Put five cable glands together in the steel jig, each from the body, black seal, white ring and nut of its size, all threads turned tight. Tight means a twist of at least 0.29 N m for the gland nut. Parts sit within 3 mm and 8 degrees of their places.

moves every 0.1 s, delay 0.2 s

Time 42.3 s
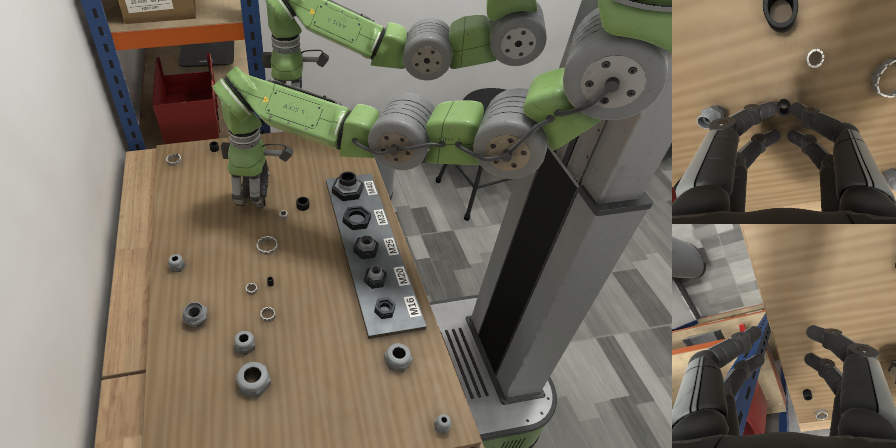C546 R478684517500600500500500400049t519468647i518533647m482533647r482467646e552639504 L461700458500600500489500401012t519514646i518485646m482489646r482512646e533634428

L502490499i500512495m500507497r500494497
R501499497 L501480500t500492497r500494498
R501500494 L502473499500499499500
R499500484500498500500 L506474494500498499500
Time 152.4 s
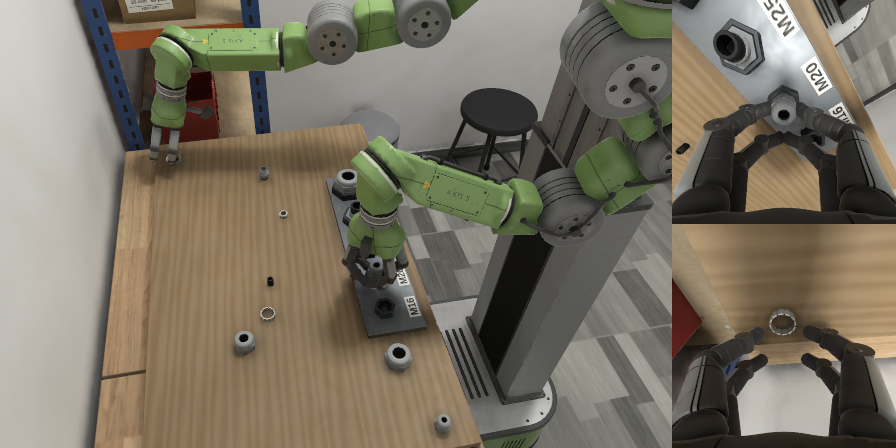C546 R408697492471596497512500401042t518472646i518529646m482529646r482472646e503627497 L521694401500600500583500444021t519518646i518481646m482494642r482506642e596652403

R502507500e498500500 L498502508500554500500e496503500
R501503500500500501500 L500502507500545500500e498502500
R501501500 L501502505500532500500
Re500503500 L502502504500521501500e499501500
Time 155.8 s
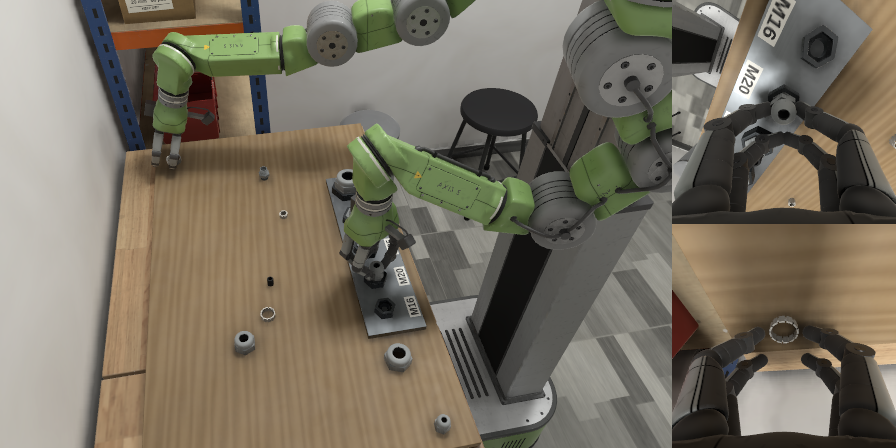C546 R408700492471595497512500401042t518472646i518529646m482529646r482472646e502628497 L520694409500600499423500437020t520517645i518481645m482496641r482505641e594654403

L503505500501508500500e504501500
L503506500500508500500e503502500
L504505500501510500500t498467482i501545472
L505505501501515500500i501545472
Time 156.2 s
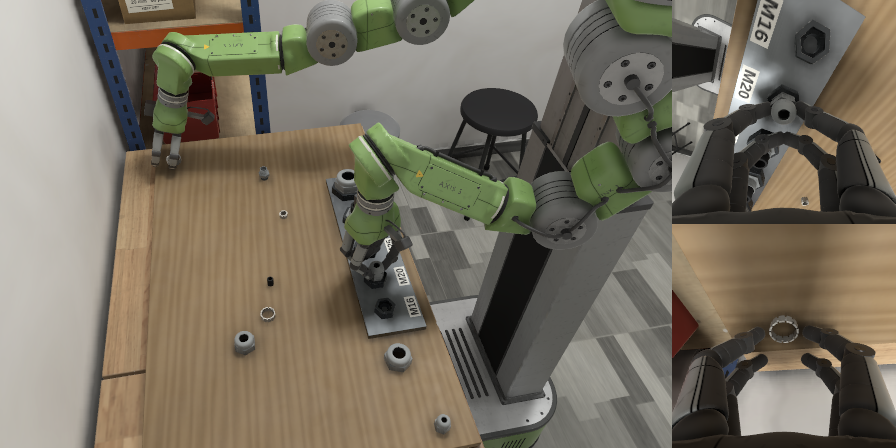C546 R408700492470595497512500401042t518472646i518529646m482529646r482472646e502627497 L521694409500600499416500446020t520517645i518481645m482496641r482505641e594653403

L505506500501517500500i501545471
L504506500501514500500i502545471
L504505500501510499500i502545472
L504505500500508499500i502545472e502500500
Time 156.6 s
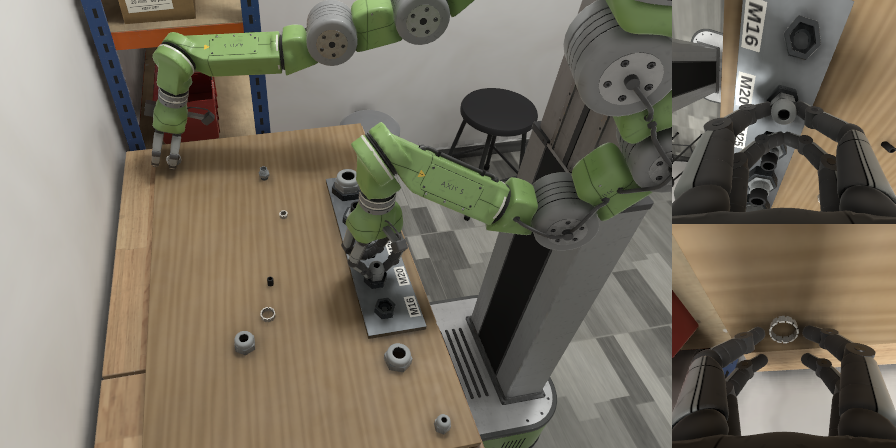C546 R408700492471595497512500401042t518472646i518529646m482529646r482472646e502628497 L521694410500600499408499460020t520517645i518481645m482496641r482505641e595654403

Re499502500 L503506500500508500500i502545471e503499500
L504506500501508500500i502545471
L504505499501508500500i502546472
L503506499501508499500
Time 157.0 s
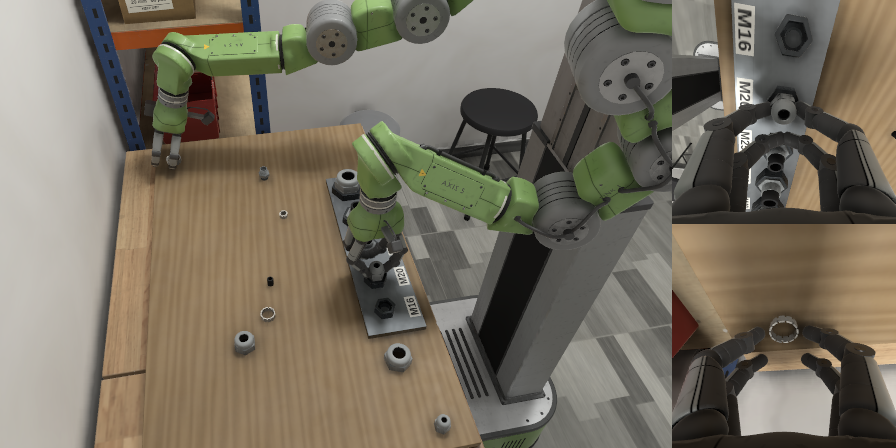C546 R407700492470595497512500401042t518472646i518529646m482529646r482472646e502628497 L522694410500600499404499471020t520517645i518481645m482496641r482505641e596653403

L503506499501508499500
L504505499501508500500
L504506499501509500500
L503506499501509499500
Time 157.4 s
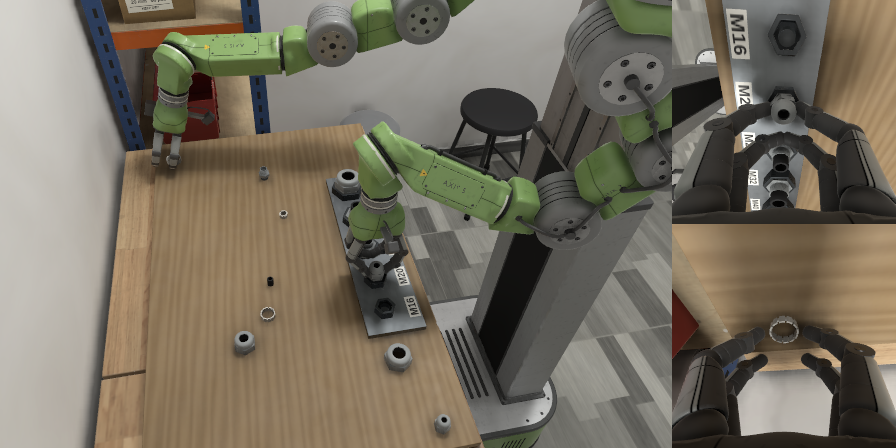C546 R408700493470595497512500401042t518472646i518529646m482529646r482472646e502628497 L522694410500600499402500479020t520517645i518481645m482496641r482505641e596653403

L504506499501509499500
L501500499500500500500
hold
hold
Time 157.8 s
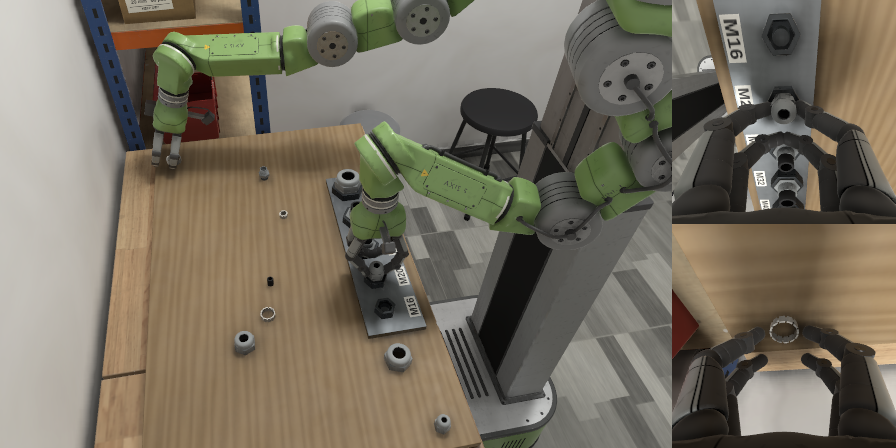C546 R408700493470595497512500401042t518472646i518529646m482529646r482472646e502628497 L523694410500600499401500488020t521517646i518481645m482496641r482505641e596654403

hold
hold
L501501499500503500500
L502501499500504500500
L502502499500507500500
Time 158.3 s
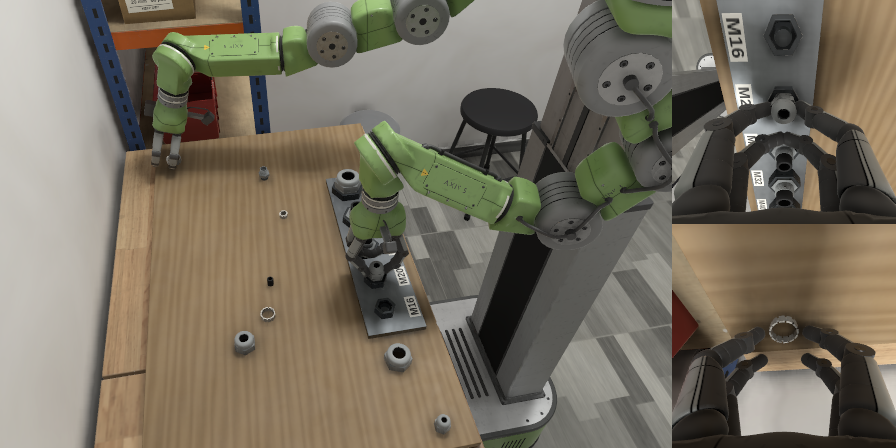C546 R408700492471595497512500401042t518472646i518529646m482529646r482472646e503628497 L522694410500600499401499484020t521517646i518481646m482496641r482505641e596653403

L502502499501509500500e502499500
L502502499501509500500t497467481i501546470
L502503499500508500500
L501500499500499500500
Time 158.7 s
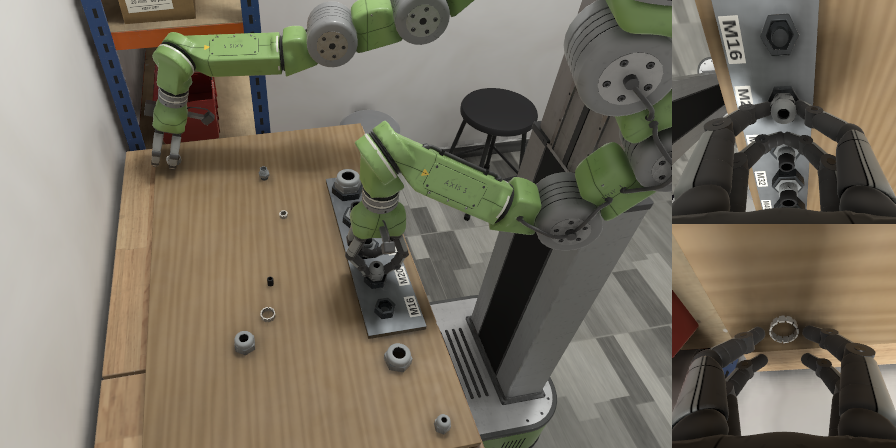C546 R408700492471595497512500401042t518472646i518529646m482529646r482472646e502628497 L523694410500600499401499489021t521517646i518481646m482496641r482505641e597653403

hold
hold
hold
R502498500 L501500500
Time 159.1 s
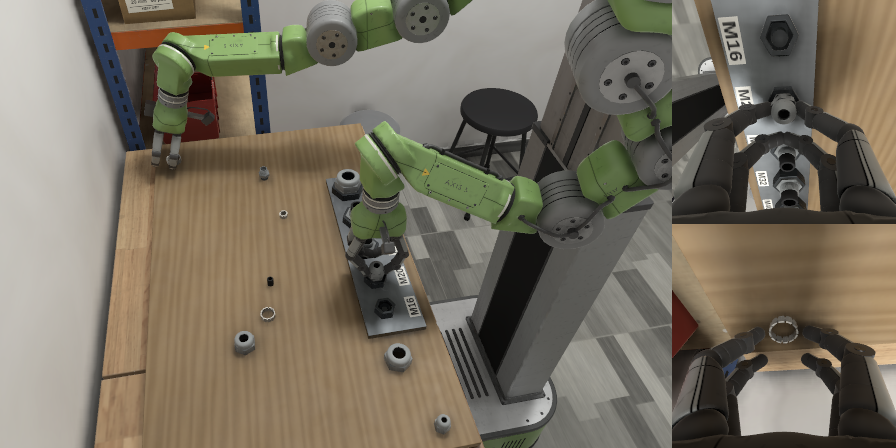C546 R408700492471596497512500401042t518472646i518529646m482529646r482472646e502628497 L523694410500600500401500489020t520517646i518481646m482496641r482505641e597653403

hold
L501500500500503500500
L502501500500505500500
L502501500500507500500
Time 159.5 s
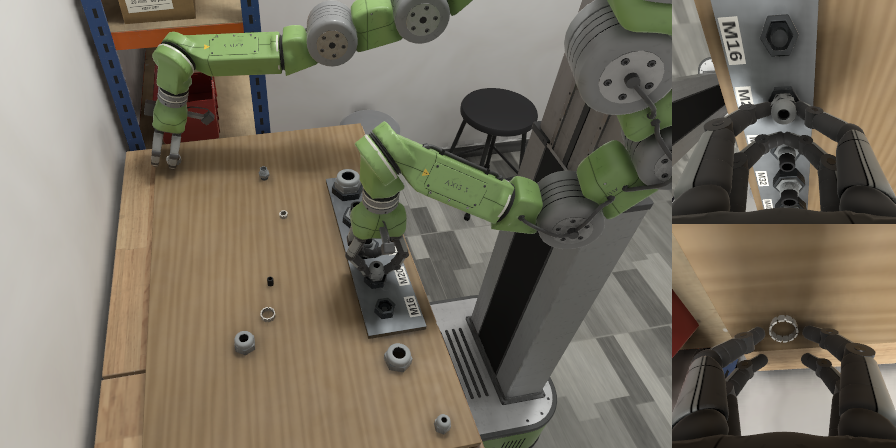C546 R408700492470595497512500401042t518472646i518529646m482529646r482472646e503628497 L523694410500600500401500489021t520517646i518481646m482496641r482505641e597653403

L502501500500509500500
L502502500500509500500
L502502500500508500500
hold
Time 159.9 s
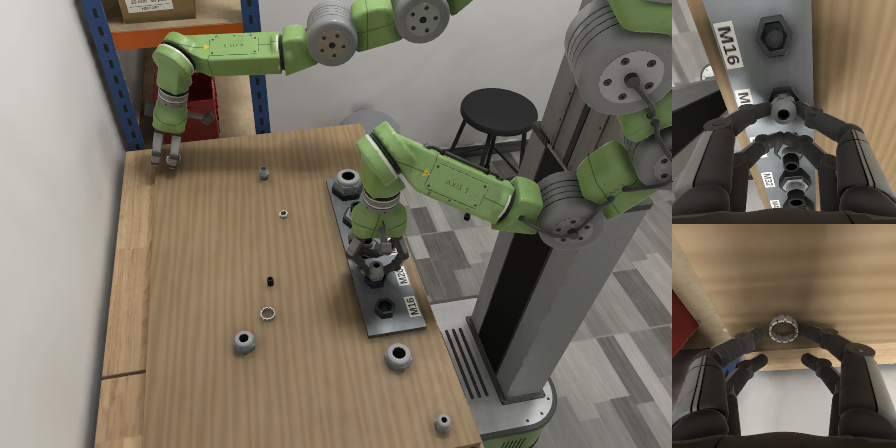C546 R408700492470595497512500401042t518472646i518529646m482529646r482472646e503628497 L523694410500600499400500497020t520517646i518481646m482496641r482505641e597653403

L501502500501503500500
hold
hold
L502502500500503500500
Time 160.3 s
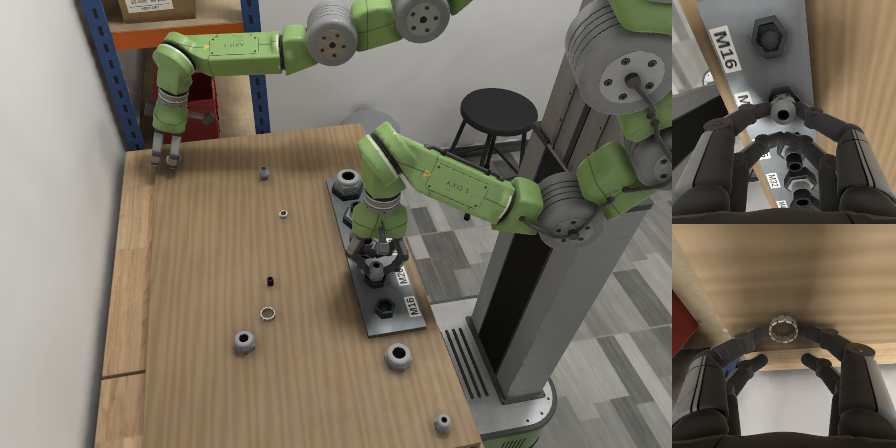C546 R408700492470595497512500401042t518472646i518529646m482529646r482472646e503628497 L523694410500600500400500502020t519517646i518481646m482496641r482505641e597653403

L502502500500505500500
L502502500501508500500
L503502500501511500500
L503502500500511500500
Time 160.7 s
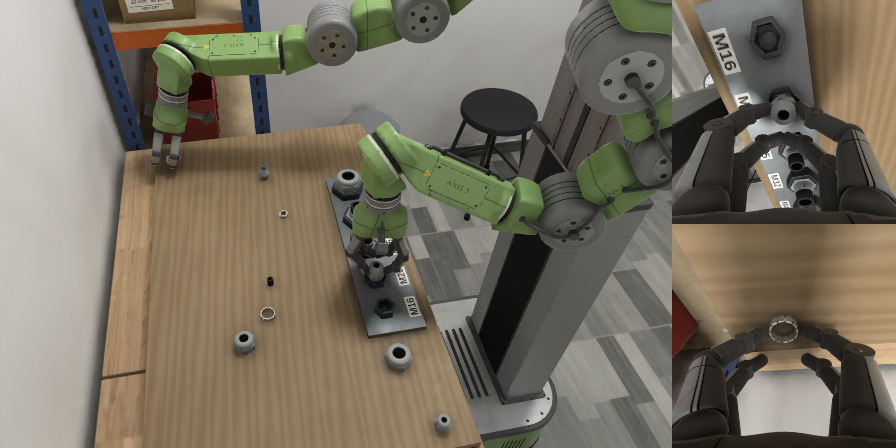C546 R408700492471595497512500401042t518472646i518529646m482529646r482472646e503628497 L523694410500600499400500506020t520517646i518481646m482496641r482505641e597653402

L502502500500510500500e501500500
L502502500501507500500
hold
hold
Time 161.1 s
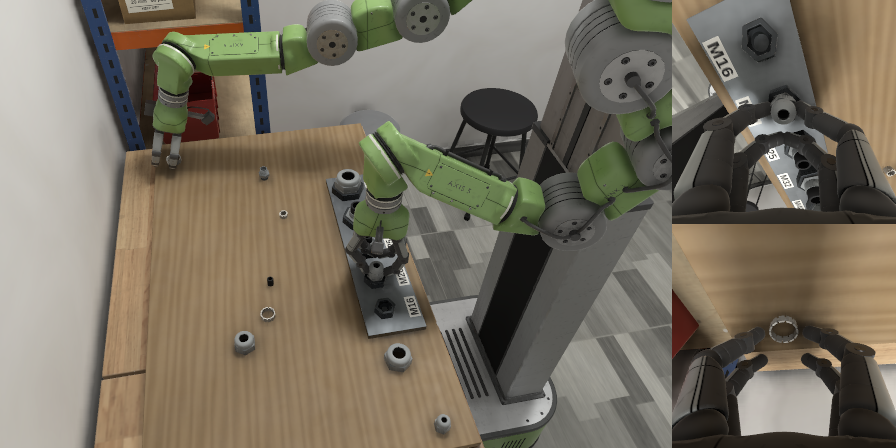C546 R408700492471595497512500401042t518472646i518529646m482529646r482472646e502628497 L524694410499600499402499518021t521517646i518480646m482496641r482505641e598654402

hold
R501500500t500505500i500495500m500495500r500505500 Lt499482493i500527489m500517491r500483491
Rt500511500i500490500m500489500r500510500 L501501500t501500500i500501500m500501500r500499500
Rt500511500i500489500m500489500r500511500 L501500500t500501500i500499500m500499500r500501500
Rt500504500i500492500m500493500r500507500 L501499500500502500500t499502500i500499500m500499500r500501500
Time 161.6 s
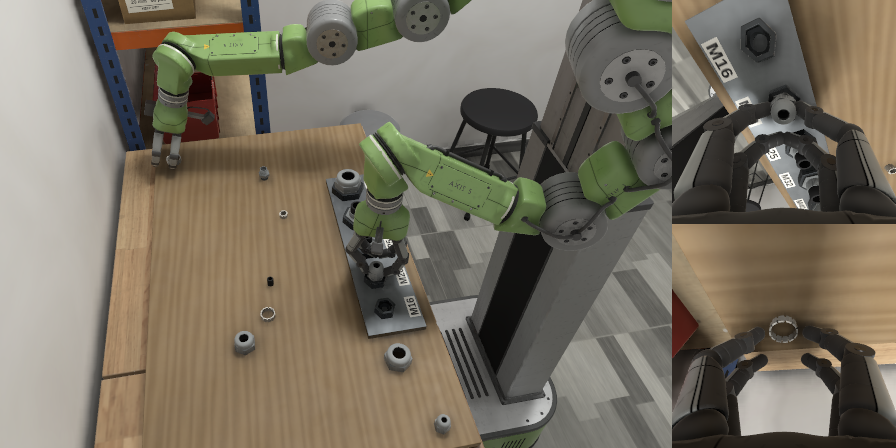C546 R408700492470595497512500401040t518472646i518528646m482528646r482472646e502627497 L524694410499600500402499519021t521517646i518480646m482495642r482505642e598653402

Rt500501499i500496499m500498499r500502499 L501498500i500499499m500499499r500501499
R501500500t500503498i500492497m500497498r500503498 L501496500t499502500i500499500m500498500r500502500
R501500500500500500500t500505498i500493497 L501493500t499506500i500496500m500489502r500511502
R501499500t500508498i500490497m500494498r500506498e498499500 L501490500t499506500i500495500m500486503r500513503e498490500
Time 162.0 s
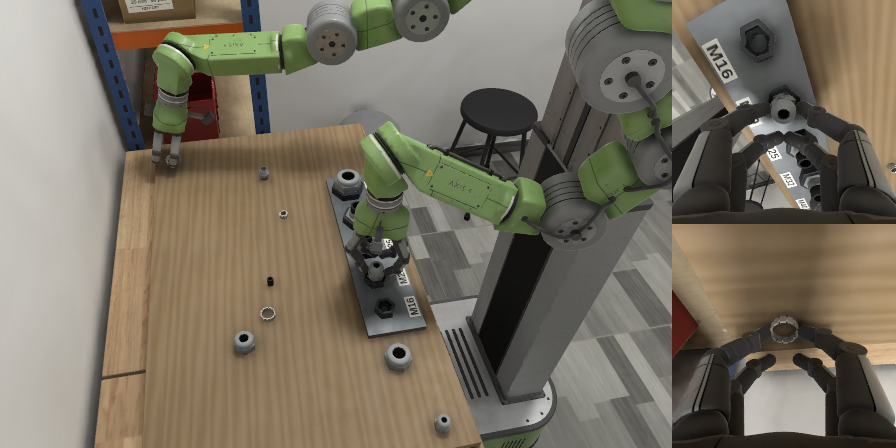C546 R408700492471596497512500401029t518478647i518523647m482518646r482482646e502627497 L524694410499600500402500520027t520520646i518477646m482493642r482508642e598653402

R501495500r500504499 L500484499500498500500t499503500i500496500m500487503r500513503
R502490500 L497480499500495500500i500499500m500490502r500509502
R504481499m500499500 L492484497500488500500i500501500
R506473497t500506498i500491498m500501501r500499501 L485490495500479500500m500496501r500503501
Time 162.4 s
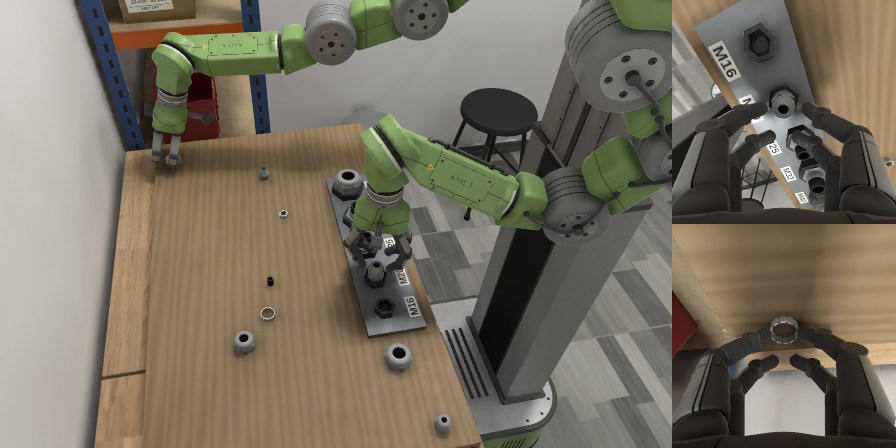C546 R407700492471596496512500401028t518479646i518523646m482513644r482487644e502627497 L524689410499600500402499520037t519526646i518473646m482481645r482519645e598650402

R515474493500498500500i500492498m500502501 L478496492500470500500r500502501
R526481487500497500500i500491498 L472498491500463500500
R540489481500496499500t500507498i500490498m500499500r500501500 L469500489500459500500
R550494475500495499500 L469499487500457501500
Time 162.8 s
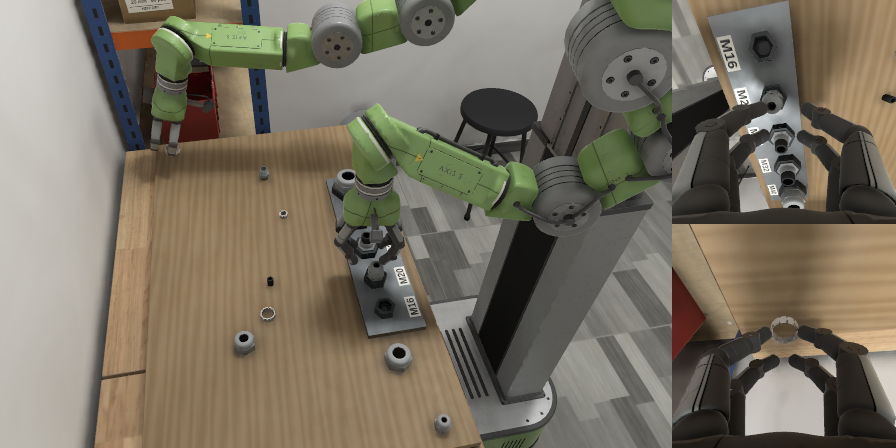C546 R410690491470595496513500401028t518479647i518523646m482513644r482486645e506630497 L518685408500600500400500492036t519525646i518474646m482475646r482524646e591645403

R558497472500494499500 L469499486500456501500
R560497471500494500500 L470499486500457501500
R561497470500494499500 L471499485499457501500
R560497470500494499500 L471499484499456501500
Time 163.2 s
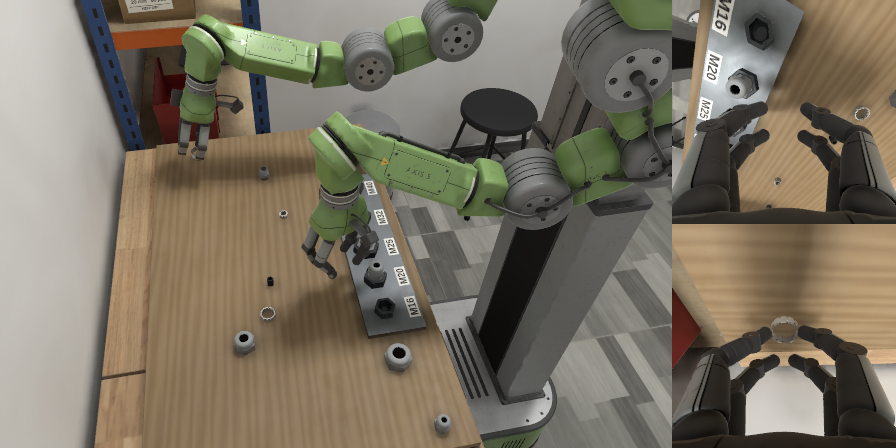C546 R429687482471595494520500402028t518479646i518523647m482512644r482487645e523641494 L504685403500600500423500436035t519525646i518474646m482475646r482525647e579641403

R559497471500494499500 L471499484500456501500
R560498470500494499500 L472500484500457501500
R560498470500494499500 L474499483499457501500
R560497471500494499500 L475499484499457501500
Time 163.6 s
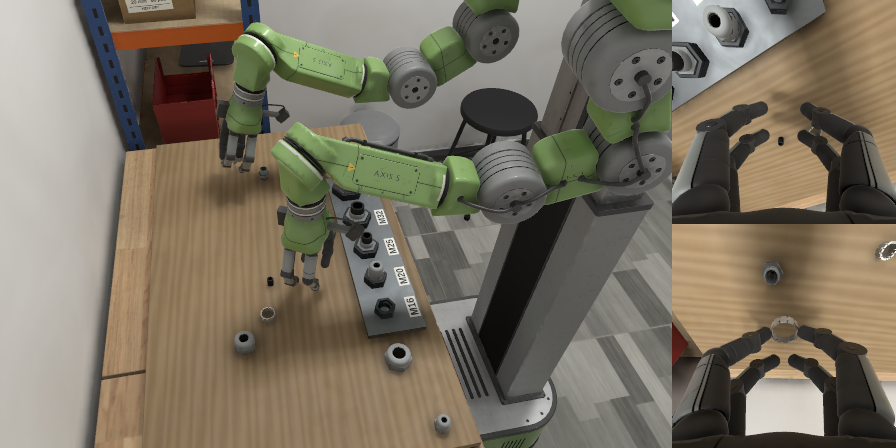C546 R454686470471595492528501404028t518479646i518523647m482512644r482487645e544649493 L492685396501600500475500403035t519525646i518474646m482475646r482525647e567637401

R561497471500494499500 L476500484500456501500
R561498471500494498500 L478502485500457501500
R560498470499493498500 L480506486500460501500
R559498471499494499500 L482511488499465501500
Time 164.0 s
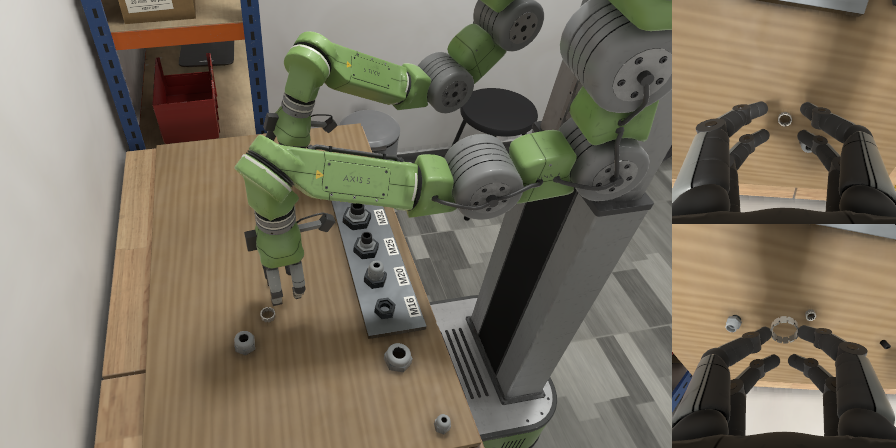C546 R478684458471595490535501407028t518479646i518523647m482512644r482487645e562652495 L481685389501600500536500407035t519525646i518474646m482475646r482525647e557632399

R554498474500495499500 L487517491499474501500
R547499478500495499500 L492521495500482501500
R534501483500496499500 L497522498500491501500
R523504489500497499500 L499518499
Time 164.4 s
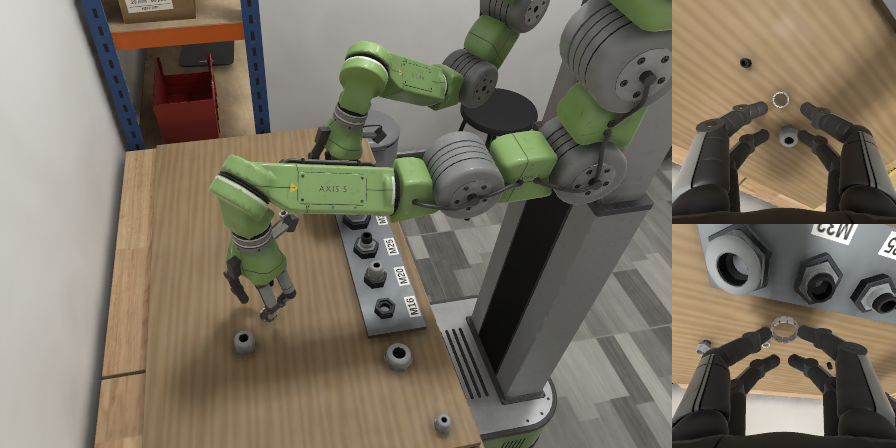C546 R502683447473595488543501410028t518479646i518523647m482512644r482487645e574653500 L474689384501600500577499436035t519525646i518474646m482475646r482525647e549629396

R511505495t500505499i500491497m500501500r500499500 L501512500
R505505499t500504499i500493498m500503501r500497501 L501505501
R502503500
L501500501
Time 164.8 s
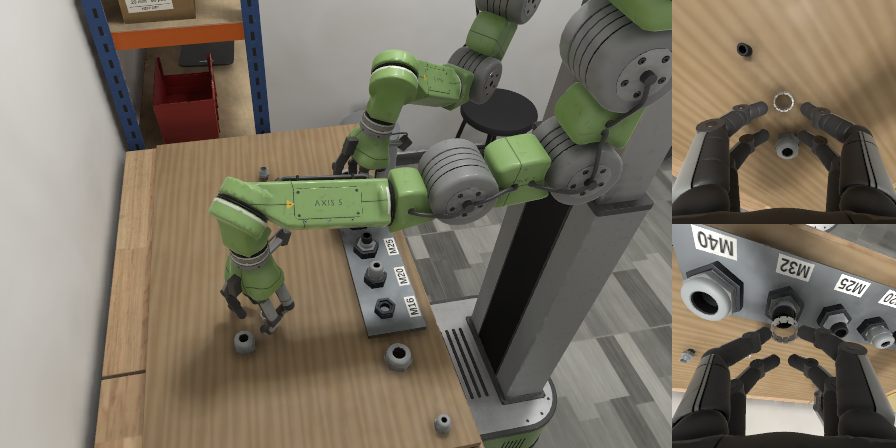C546 R512684442474596487546501411028t518479647i518523647m482512644r482487645e576653503 L473697383500600500582500443035t519525646i518474646m482475646r482525647e548632396

hold
Re503492503
hold
hold
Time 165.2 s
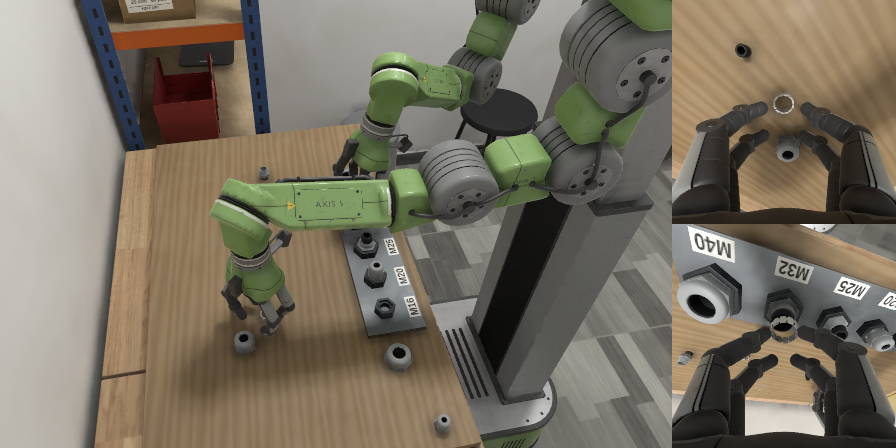C546 R512685442474596487547500412028t518479647i518523647m482515645r482485645e576654504 L473698383500600500582500442035t519525646i518474646m482475646r482525647e549633396

R500501501
R500502502
R500504502
R501505502
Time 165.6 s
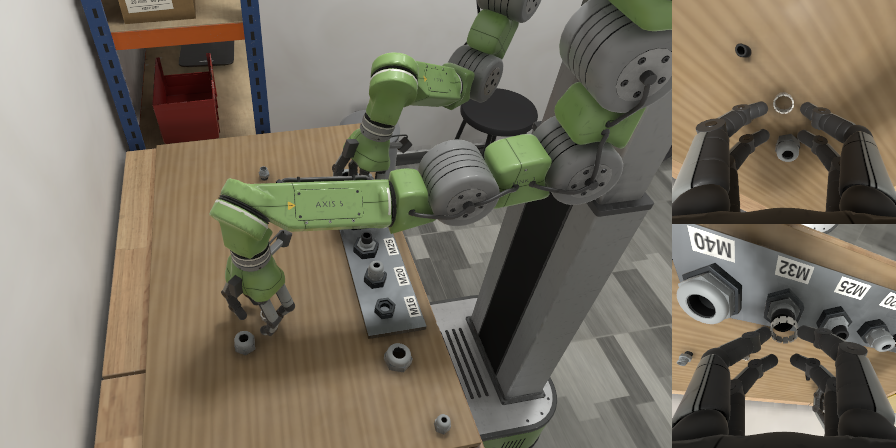C546 R512685442474596487547500412028t518479647i518523647m482515645r482484645e577653504 L473698383500600500582500442035t519525646i518474646m482475646r482525647e549633396

R501506501500500501500 L501501500
R501506500 L501503500
R502506500 L501505500
R502507500 L501507501
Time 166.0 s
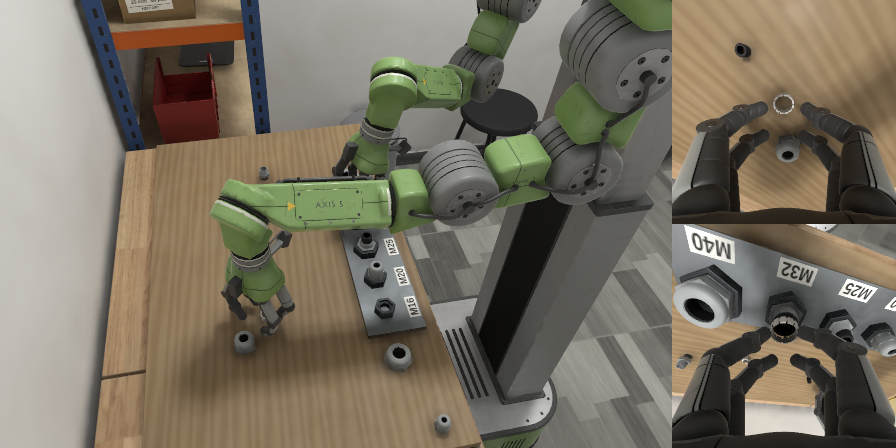C546 R512687443474596487547501412028t518479647i518523647m482515645r482484645e577653505 L473698383500600500582500442035t519525646i518474646m482475646r482525647e549633396

R501507500 L500507501
Rt500506498i500492498m500499499r500501499 L500505501
R501502500t500507498r500502499
R501501500i500491498m500498499r500503499
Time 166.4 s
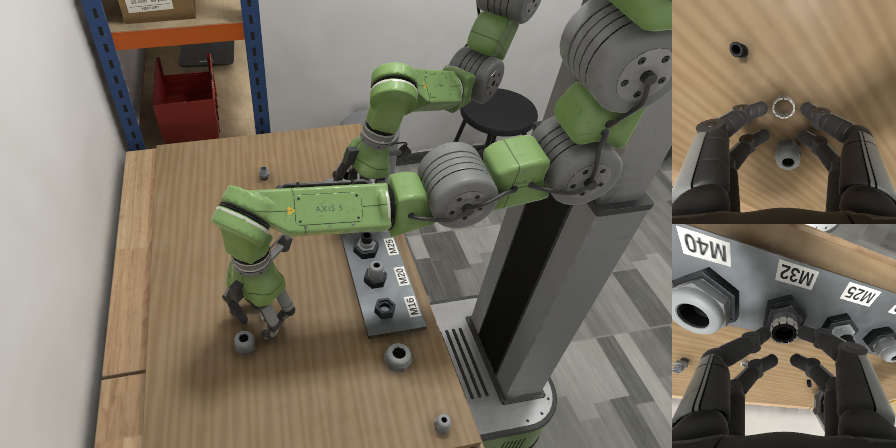C546 R512690442474596487547501412028t518479647i518523647m482515645r482484645e578654505 L473701383500600500582500442035t519525646i518474646m482475646r482525647e549634396

Ri500490497
hold
Rm500499500
hold
Rt500505499i500493499 Lt499498500i500502500m500502500r500497500
Rt500502500i500498500 L501500500t499492500i500508500m500508500r500492500
Rt500499500i500501500m500501500r500499500 Lt500489500i500511500m500511500r500488500
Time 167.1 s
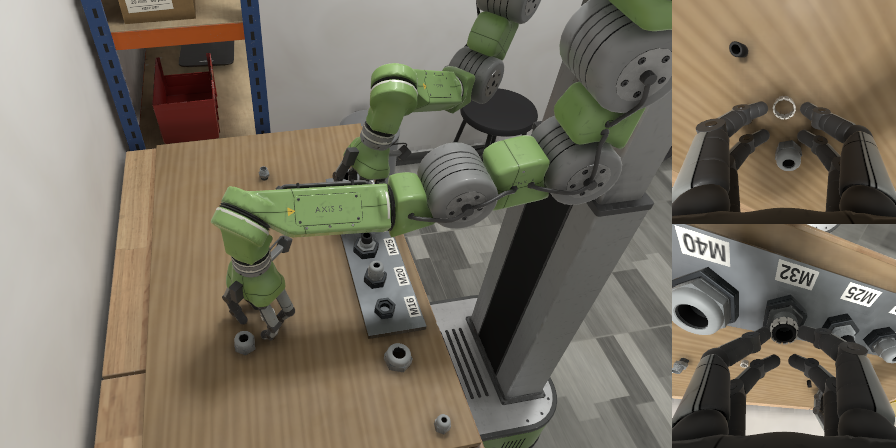C546 R512690442474596487547501412027t518479647i518522646m482512644r482487644e578654505 L473701383500600500582500442035t519525646i518474646m482475646r482525647e549634396

R501500500t500499500i500501500m500502500r500498500 L501500500t500489500i500511500m500511500r500489500
R501499500t500498500i500502500m500503500r500497500 Lt500501500i500499500m500505500r500495500
R500498500t500498500i500502500m500504500r500497500 Lm500504500r500496500
R500497500t500494500i500505500m500509501r500492501 Lt500495498i500507497m500503498r500496498
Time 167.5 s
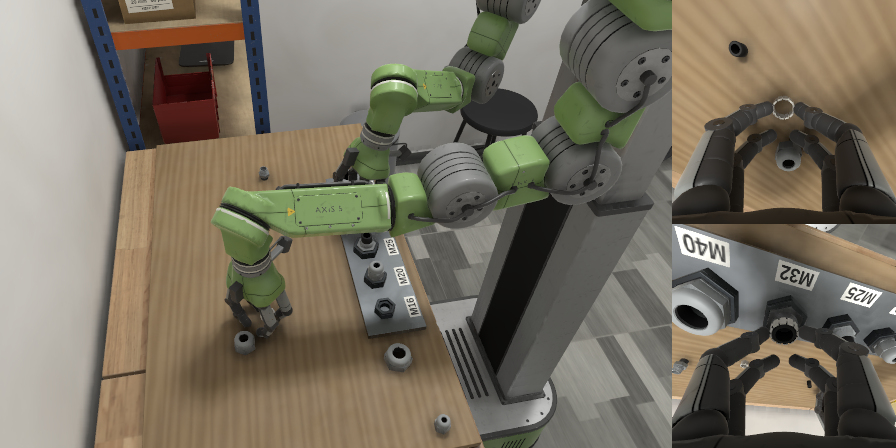C546 R512690442474596487547501412031t518477647i518524647m482513644r482486644e578654505 L473701383500600500582500442021t518517647i518480647m482485647r482514647e549634396

R501494500m500511502r500489502 Lt500491498i500512497m500507497r500492497
R501490501t500497500i500502500m500510502r500490502
R500486502m500507501r500493501 L501496500r500496498
R496485504500501499500t500504500i500497500m500498501r500502501 L501491500
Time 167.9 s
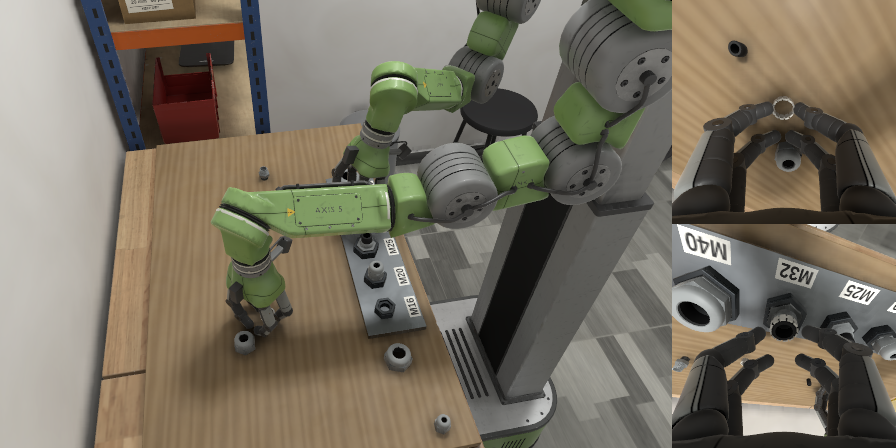C546 R512688442473595487547501412041t518472647i518528647m482523646r482478646e578654505 L473702383500600500582500442021t518517647i518481646m482490644r482508645e549634396

R487490509501502498500t500506500i500495500 L502481501m500501500
R477496516502504496500t500506499i500495499r500505500 L504474504500502500500
R464500525502506494500t500505500i500495500m500496500 L511474510500507500500
R454501532503508493500t500504499i500496499m500495499r500505499 L519478518500512500500
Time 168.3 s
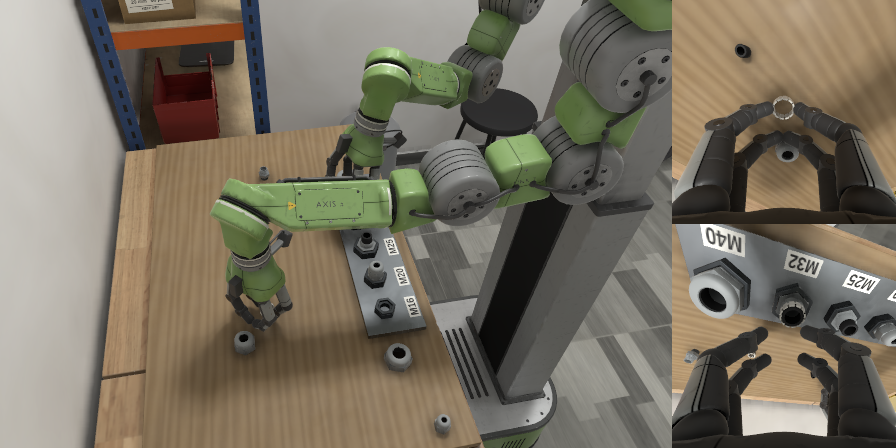C546 R508684445475596488545500411033t518476647i518525647m482523647r482477647e576652503 L473696383500600500582500442021t518517647i518481647m482492644r482506644e549633396

R448500537503509493500t500506498i500492498m500491497r500509497 L530486528500519499500
R446500539503509492500t500501500i500499500m500499500r500501500 L538491536500526499500e535510513
R445500540503509492500t500498501i500500501m500502501r500498501 L544494541500530499500e540516513
R446500539503509492500 L547494544500531499500e541518511
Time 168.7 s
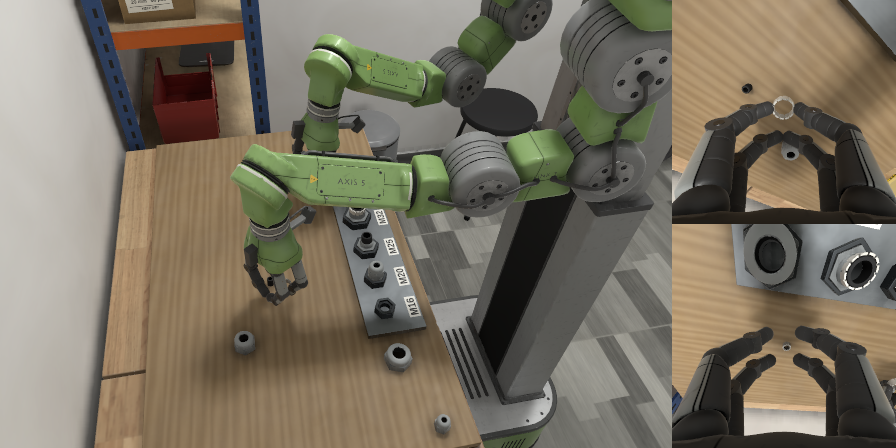C546 R489684458485599493535499406021t518482645i518519645m482517645r482484645e565650496 L482689392500600500568500426021t518517647i518481647m482492644r482506644e557631399

R451501535503508493500 L548494545501532499500e540516509
R457502530503507494500e457480500 L549495544501532499500e538514506
R470506521502505496500r500499500e469485501 L545495540501528499500
R482510513501503499500e482494502 L539496534500524498500
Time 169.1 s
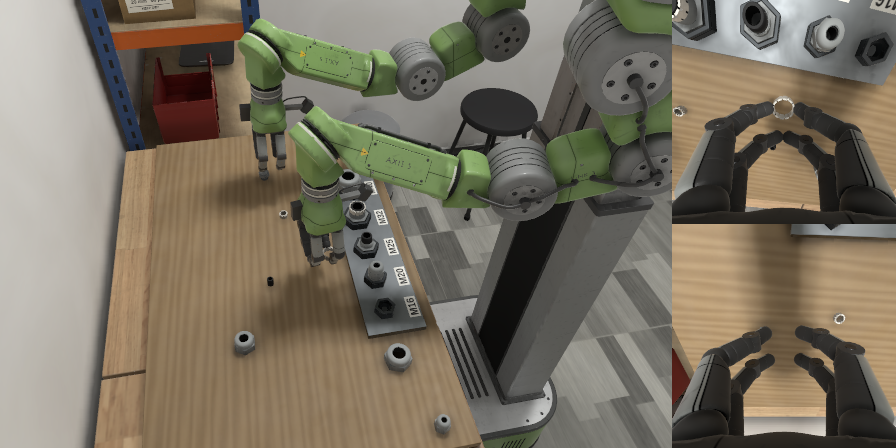C546 R468685473497600498523499403025t518479647i518520647m482520647r482480647e544644492 L500686410499600500529500404021t518517647i518481647m482492644r482506644e574638404

R493515506501502500500 L529500525500518498500
R499515501 L518503515501511499500
R501513499 L509505507501505499500
R500507499 L504505502
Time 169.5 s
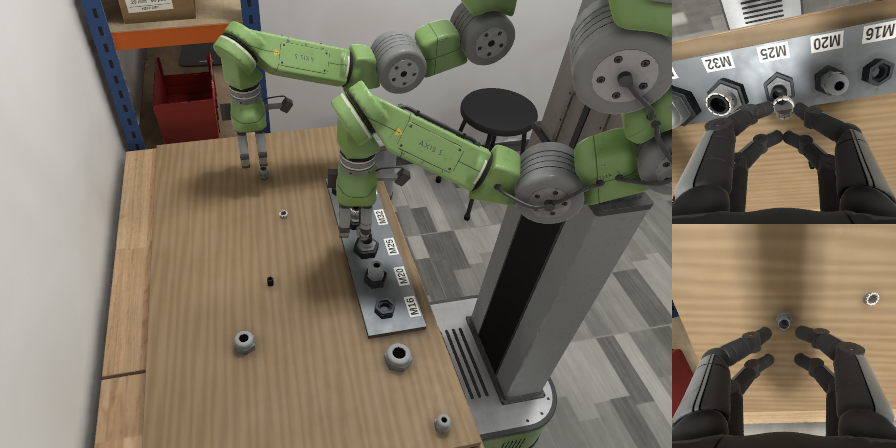C546 R461690478500600500519500402025t518479647i518520647m482520647r482480647e535640493 L514685423499600499499499400021t518517647i518481647m482492644r482506644e586640404

hold
L501501500
hold
hold
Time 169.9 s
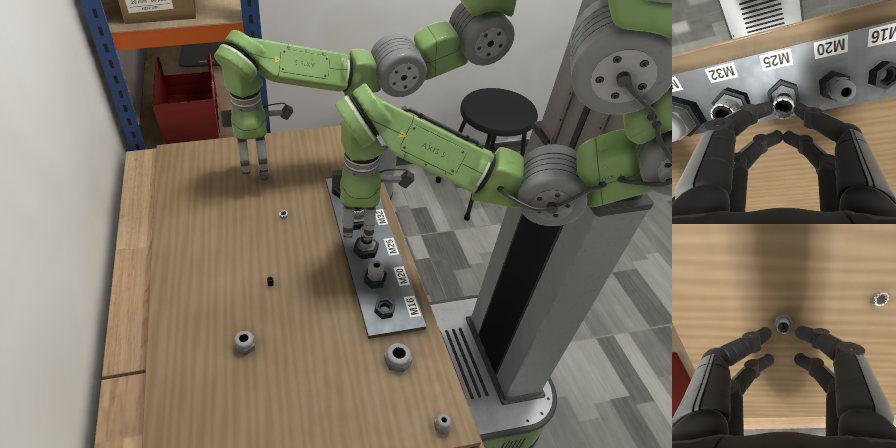C546 R460693478500600500519500402025t518479647i518520647m482520647r482480647e535642493 L515686424500600500496500400021t518517647i518481647m482492644r482506644e588641404

L501502500
L501504500
R501500500 L501505500500501501500
L501506500
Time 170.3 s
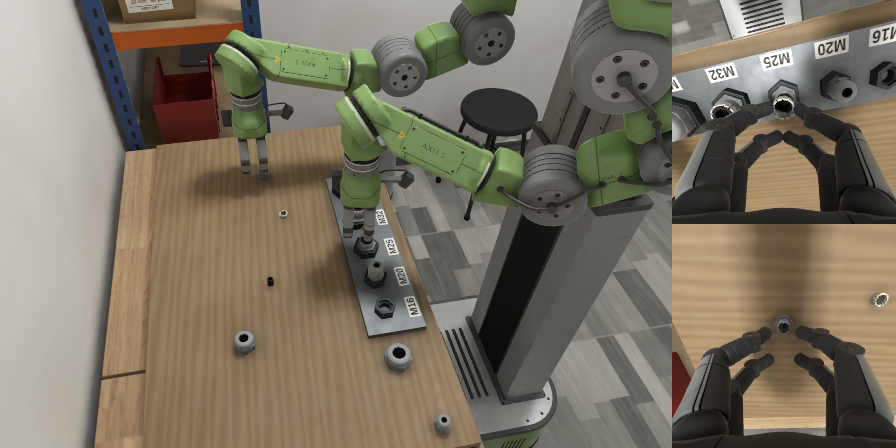C546 R460693478500600500519500402025t518479647i518520647m482520647r482480647e535642493 L515687424500600500496500400021t518517647i518481647m482492644r482506644e588641404

L501508500
L501507500
L501507500
L501505500
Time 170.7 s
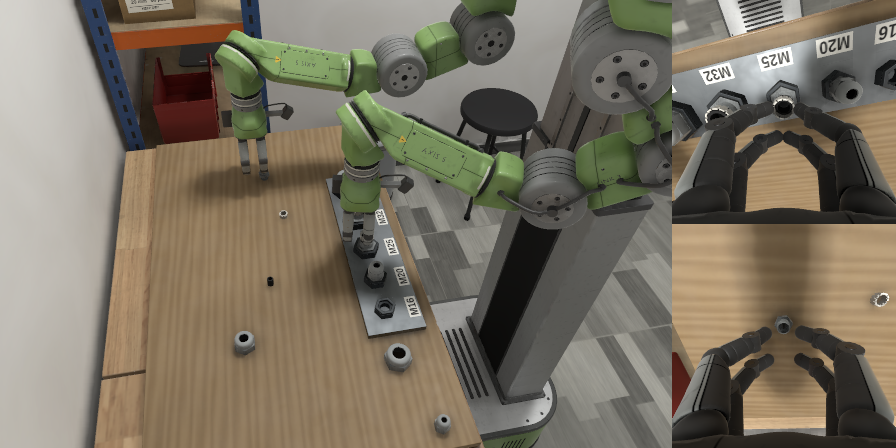C546 R460693478500600500519500402025t518479647i518520647m482520647r482480647e536642493 L515690424500600500495500400020t518517647i518481647m482492644r482506644e588643404

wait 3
Lt500496499i500505499
Lt501500500i500501500m500501500r500499500
L501500500t500501500i500499500m500499500r500501500
Lt500502500i500498500m500498500r500502500
L501499500t500502500i500498500m500497500r500503500
L502498500t500503500i500497500m500496500r500504500
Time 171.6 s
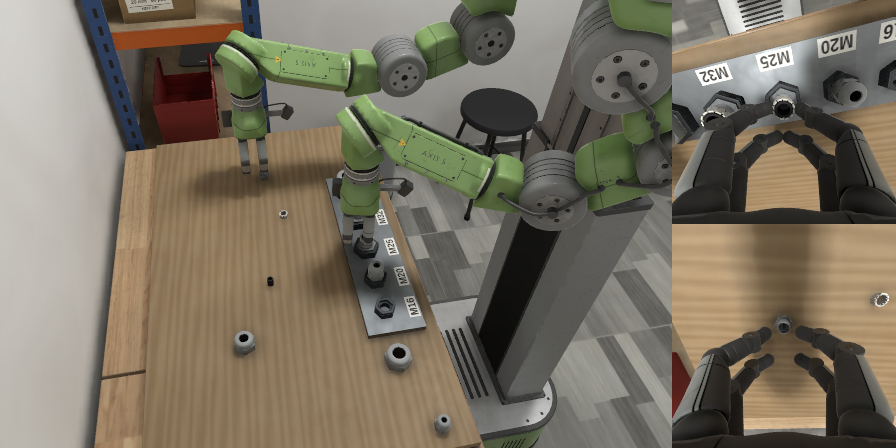C546 R460693478500600500519500402025t518479647i518520647m482520647r482480647e535642493 L515691424500600500495500400023t519519647i518480647m482492644r482507644e589643404

L501494500t500506499i500494499m500489501r500512501
L500491499500499500500t500504499i500496499m500488501r500513502
L496491495500495500500i500499500m500490502r500511503
L491493489500490500500t500501500i500500501m500493501r500508501
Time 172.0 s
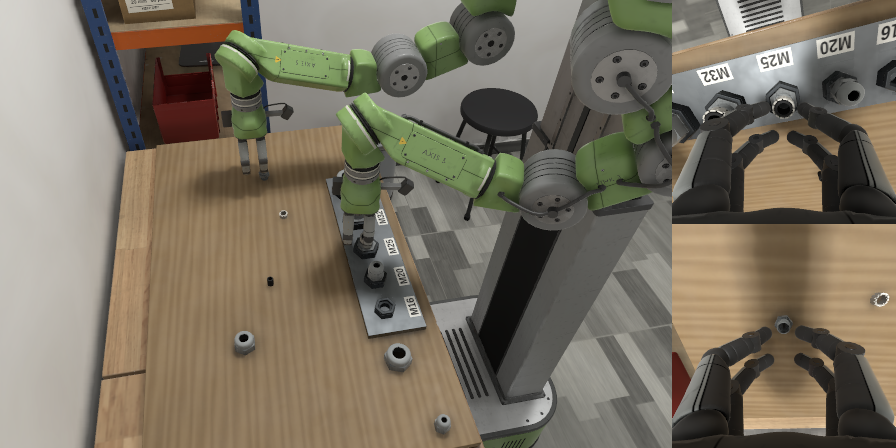C546 R460693478500600500519500402025t518479647i518520647m482520647r482480647e536642493 L515690424499600500495500400032t519523647i518475647m482485645r482514644e589643404

L481495478500481500500t500505500i500497500m500492501r500508501
L472497467500472500500r500507500
L464499458500464500500
L459500452499459500500t500501500i500498500
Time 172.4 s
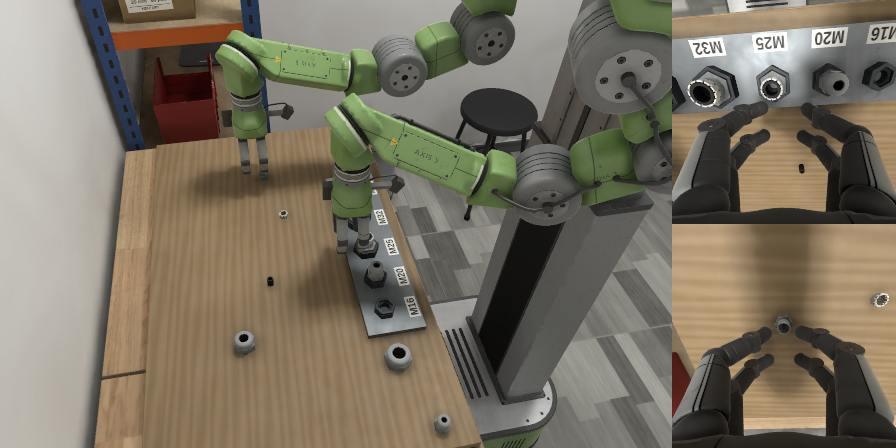C546 R460693478500600500519500402025t518479647i518520647m482520647r482480647e536642493 L509687417500600500515500401038t519527646i518473647m482474646r482525646e585641404

L458500450499457501500
L458499450499456501500
L459499451499456501500e458491485
L460498452499456501500e457490483
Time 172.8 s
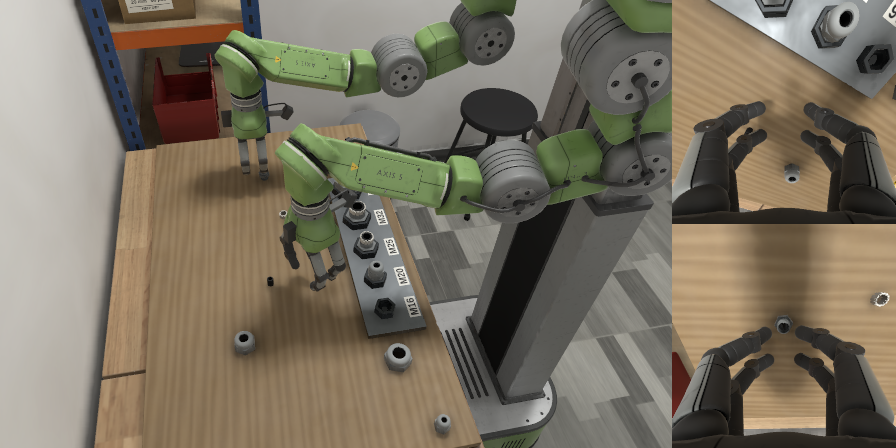C546 R460693478500600500519500402025t518479647i518520647m482520647r482480647e536642493 L493688397501600500567500426042t519529646i518471647m482472646r482529646e571638402

L461499453499456501500e458488481
L463499456499459501500
L470503464499466501500
L477506473499473502500
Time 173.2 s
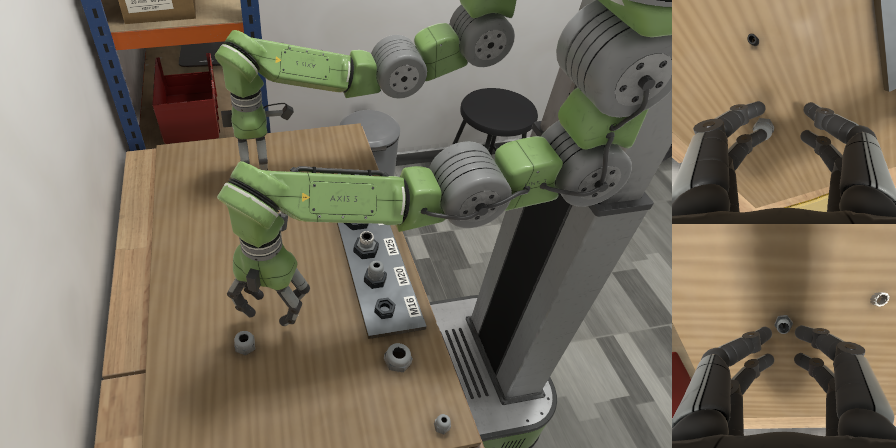C546 R460693478500600500519500402025t518479647i518520647m482520647r482480647e536642493 L476688377501600500598499479042t519529646i518471647m482472646r482529646e553633395

L487511484499483502500
L494513493499491501500
L499511499
L500506501
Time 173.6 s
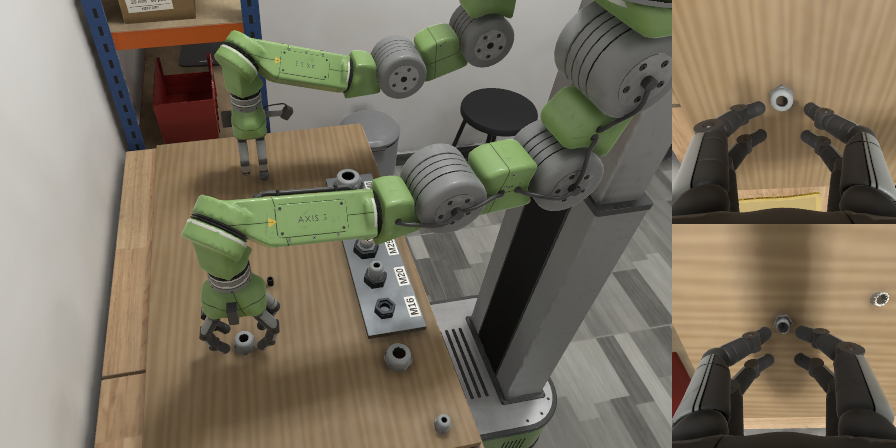C546 R460693478500600500519500402025t518479647i518520647m482520647r482480647e536642493 L468691367501600500599499513042t519529646i518471647m482471646r482529646e542629389

hold
hold
L501500500
hold
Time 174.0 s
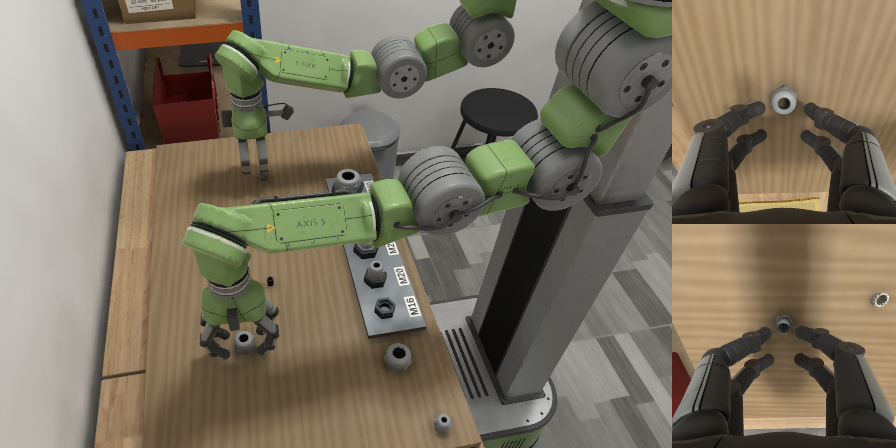C546 R460693478500600500519500402025t518479647i518520647m482520647r482480647e536642493 L467694367501600500599499514042t519529646i518471647m482471646r482529646e542630389

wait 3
L501499501
hold
L501498501
hold
hold
